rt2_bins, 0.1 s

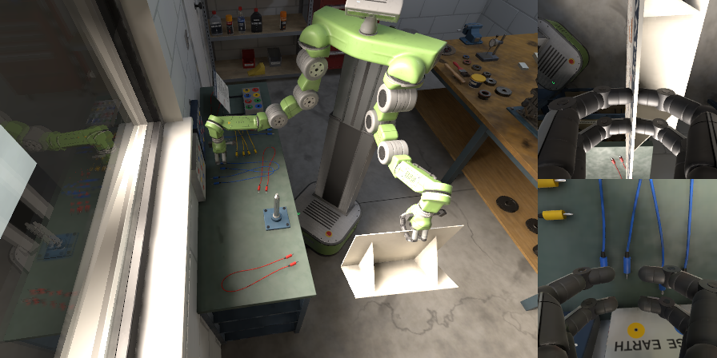R 468 -459 79, 0 0 -100, 71 71 0, 22, tips 18 -19 131, 18 19 130, -18 19 130, -18 -19 130. L 366 493 240, 0 1 -100, 70 72 1, 0, tips 18 13 130, 18 -2 129, -18 -2 129, -18 13 130. Base. Camera 1126 437 1250, -48 -41 -78, -64 77 -1

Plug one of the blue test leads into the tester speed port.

0 126 131 118 127 127 126 210 128 128 128 128 128 128 128 128 128 128 128 128 128 128 128 128 128 128 255 128 128 128 128 128 128 128 128 128 128 128 128 128 128 128
